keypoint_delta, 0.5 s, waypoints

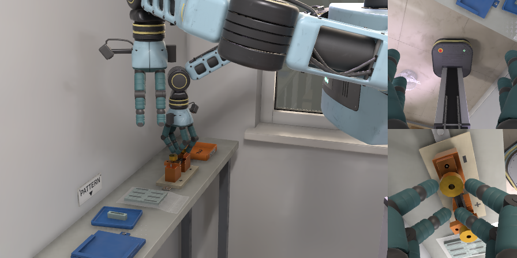R -42 532 1469, 0 100 0, 81 -1 -59, 27, tips 19 -22 129, 19 21 130, -19 10 127, -19 -9 127. L -81 258 933, 0 100 0, -8 0 100, 112, tips 19 66 131, 19 -66 131, -19 -66 131, -19 66 131. Base. Camera 618, 0 30 95, 100 -1 0

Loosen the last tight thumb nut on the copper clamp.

R495501523559499519439500481t500498502i500503500m500513504r500486504 L500500500500500500500500500 B500500500
